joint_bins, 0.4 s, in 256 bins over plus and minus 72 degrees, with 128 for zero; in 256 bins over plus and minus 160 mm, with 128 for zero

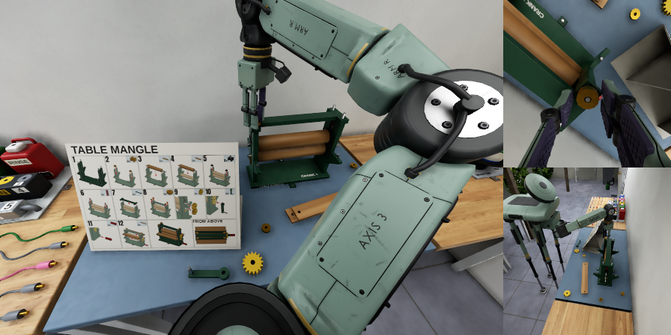R joints 66 124 -75 86 -55 105 166, 690 -111 274, 0 1 -100, -68 73 0, 35. Torso joints 599. Base. Camera 238 -15 513, 72 -13 -68, -18 -98 0

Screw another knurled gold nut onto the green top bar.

128 128 128 127 128 129 128 90 128 128 128 128
